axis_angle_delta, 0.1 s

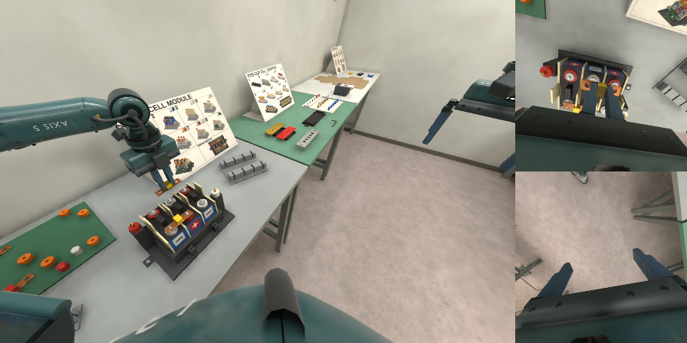R 451 -387 297, -1 -1 -100, 71 70 -1, 110. L 424 293 160, 0 0 -100, 87 -50 0, 15. Base. Camera 113 8 496, 75 8 -66, 10 -99 0

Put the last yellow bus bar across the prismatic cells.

right position: 0.0 0.0 0.0
left position: 0.3 -1.3 -1.8; rotation: -0.91 -0.38 0.16 0.3; gripper: 0.0
base: 0.0 0.0 0.0
